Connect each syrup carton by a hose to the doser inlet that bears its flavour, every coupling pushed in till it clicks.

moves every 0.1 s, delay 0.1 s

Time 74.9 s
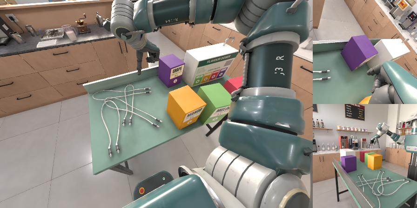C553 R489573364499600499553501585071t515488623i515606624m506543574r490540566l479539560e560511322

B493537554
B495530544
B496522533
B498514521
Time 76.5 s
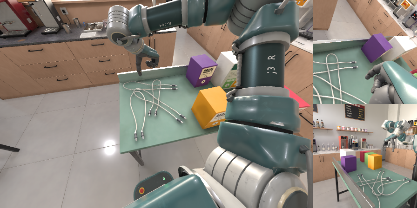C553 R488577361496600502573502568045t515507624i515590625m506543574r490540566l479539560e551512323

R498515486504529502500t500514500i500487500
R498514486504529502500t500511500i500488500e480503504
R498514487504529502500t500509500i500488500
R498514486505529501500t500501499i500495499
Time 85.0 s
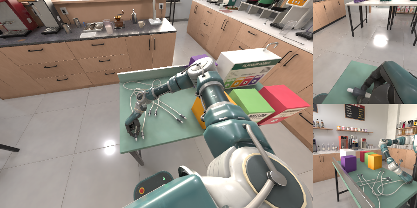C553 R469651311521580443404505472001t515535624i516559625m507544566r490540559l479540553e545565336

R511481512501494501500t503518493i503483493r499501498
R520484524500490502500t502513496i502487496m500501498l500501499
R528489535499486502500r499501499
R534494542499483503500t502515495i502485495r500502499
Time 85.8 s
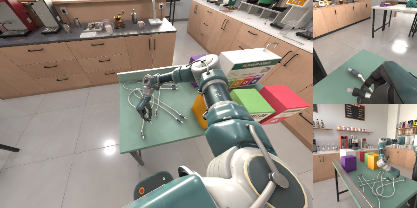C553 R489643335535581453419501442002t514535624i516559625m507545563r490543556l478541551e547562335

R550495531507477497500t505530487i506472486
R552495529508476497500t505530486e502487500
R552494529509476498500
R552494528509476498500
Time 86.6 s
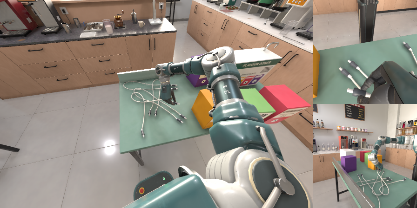C553 R532638363554584500470519407001t514536624i516559625m507545563r490543556l478541551e556555334

R552494528509476502500
R553495528509476503500t505526489i505475489
R554495528509476503500t505528487i505473487e537501484
R554495528508477503500t506529486i506472486
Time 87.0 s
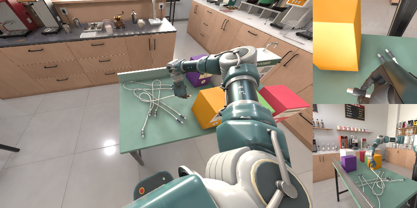C553 R554637376546584528502531405001t514536624i516559625m507545563r490543556l478541551e569552330

R554494528507477504500
R552494528507476505500
R548495525506476504500e530505479
R539496519505476503500
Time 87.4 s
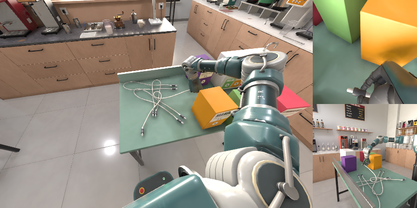C553 R576635390528582549530541414001t515536624i516559625m507545563r490543556l478541551e584553322

R529497513504476502500
R518497506503476501500
R511498501503476500500t504522492i504478491
R509499499503477500500t503514496i502486495m500500499l500501500
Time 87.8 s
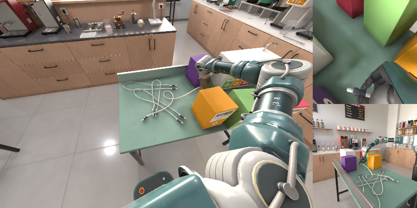C553 R588634396507580559556546431001t515536624i516559625m507545563r490543556l478541551e594554314

R509499500502477500500t503513496i502487495
R509499500502477500500
R509499500502477500500t503515495m500500501
R510499500502477500500
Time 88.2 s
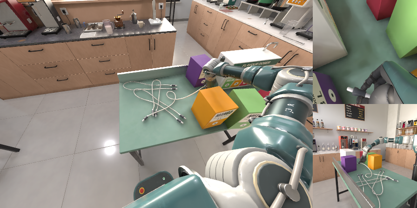C553 R591634397486579560575548455003t515534624i516559625m507545562r490543556l478542551e601555306

R509499501502477500500
R509499501503477500500
R509499501502476501500
R510499500502476501500
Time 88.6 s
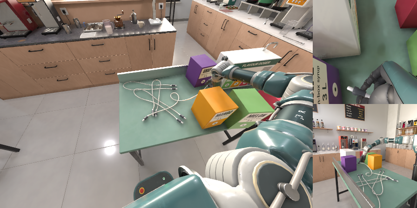C553 R595634398467577555586549483002t516535624i516559625m507545563r490543556l478542551e606556300

R509499501502477501500
R508501501502478501500
R507504501502480501500
R506510500501485501500t500514495
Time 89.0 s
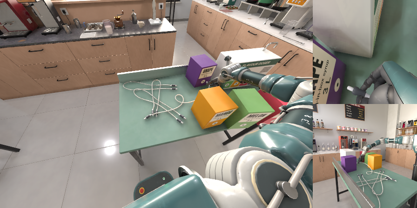C553 R598634399449575543586550513002t516535624i516559625m507545563r490543556l478542551e608557296

R503514499500490500500
R501515499500495500500
R499512498
R499506498
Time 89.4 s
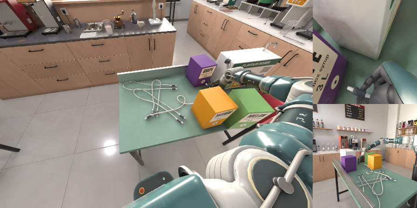C553 R600639399443574535582551527003t516534624i516559625m507545563r490543556l478542551e607558298

hold
hold
R499499497
R499499498
R499499501501499500500
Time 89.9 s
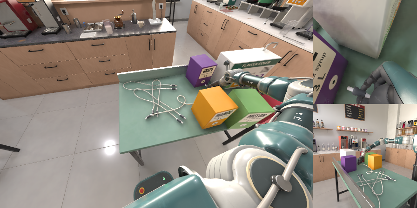C553 R600641399443574535582551527003t515534624i516559625m507545563r490543556l478542551e607558298

R498499504502498500500
R497498508504497501500
R497498510505497502500
R498498509504497502500
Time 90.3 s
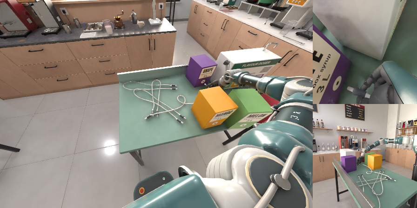C553 R599641402441572536581550531003t515534624i516559625m507545563r490543556l478542551e606558300

R498498506503498501500e494498510
R498498502e495498507
Re498500503
hold
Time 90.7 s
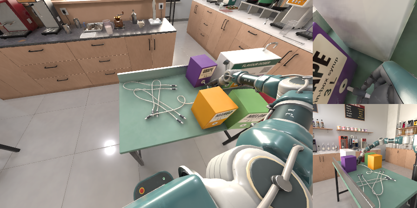C553 R599641405439570537579550535003t515534624i516559625m507545563r490543556l478542551e604558302

hold
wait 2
R498498497
R498497497
R498497497
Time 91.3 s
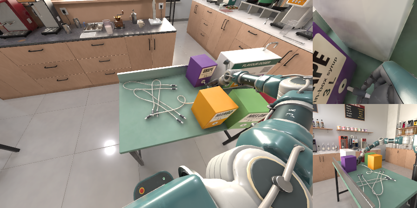C553 R599641405439570537579550535003t515534624i516559625m507545563r490543556l478542551e604558302

hold
hold
R497499502
R496500506
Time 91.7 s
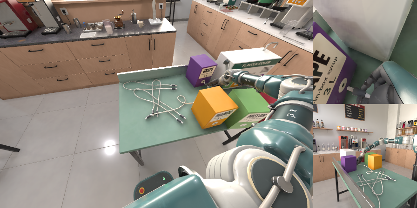C553 R599641404439570537579550535003t515534624i516559625m507545563r490543556l478542551e604558302

R496500507
R497499504
R498498502
R498498501
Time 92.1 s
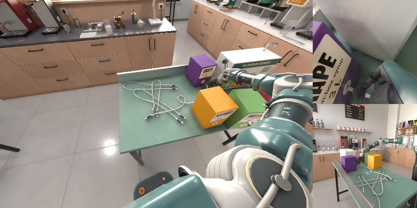C553 R598641407439570537579550535003t515534624i516559625m507545563r490543556l478542551e602559305

R498498501
hold
hold
hold
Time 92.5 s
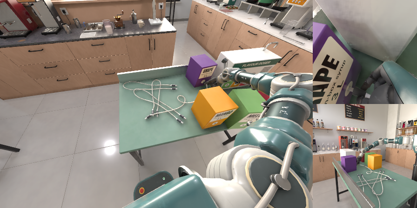C553 R598641409439570537579550535002t515535624i516559625m507545563r490543556l478542551e601559306

R498498499
R497499500
hold
Rt501518494i503484494
R498498499t501521493i503481493
Rt502523491i504478491
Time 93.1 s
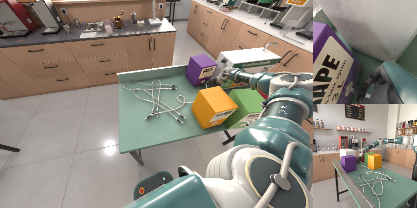C553 R597641409439570537579550535002t515535624i516559625m507545563r490543556l478542551e601559307

R498498498t503527488i505474488
R500498495t504529487i506471486
R501498491
R502499489
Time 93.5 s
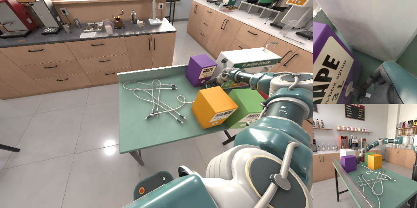C553 R598641409439570537579550535001t514536624i516559625m507545563r490543556l478542551e601559306

R502498490t502522491i504478491
R501498493t501514495i502486495m500500499
Rt501513495i502487495
hold
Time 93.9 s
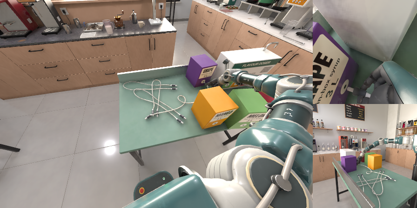C553 R599641406439570537579550535002t514535624i516559625m507545563r490543556l478542551e603558303

hold
R498501500
R497503501
R497503503
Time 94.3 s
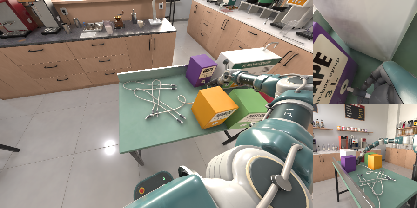C553 R599641406439570537579550535002t514535624i516559625m507545562r490543556l478542551e603559304

R497500502
R497499502
R497498502
hold
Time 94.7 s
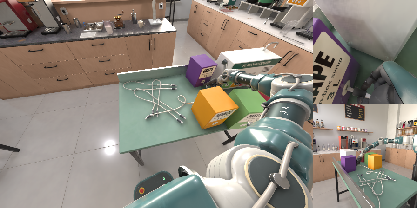C553 R598642408439570537579550535002t514535624i516559625m507545562r490543556l478542551e601559306

Rt503516495i502486495m500500501
Rt504519493i503483494
Rt504522492i503480492
Rt505526489i505476489
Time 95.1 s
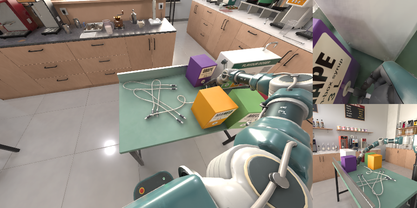C553 R598643408439570537579550535002t514535624i516559625m507545562r490543556l478542551e601559306

R499498495t505529487i505473487
R501498491t505530486i505472486
R502499489t504527489i505475489
R502498490t503519493i502483493m500500499
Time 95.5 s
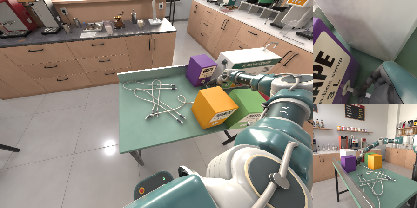C553 R598643407439570537579550535001t514536624i517559625m507545563r490543556l478542551e602559305

R501498493t503513496i501488496
hold
hold
R498499498m500500501
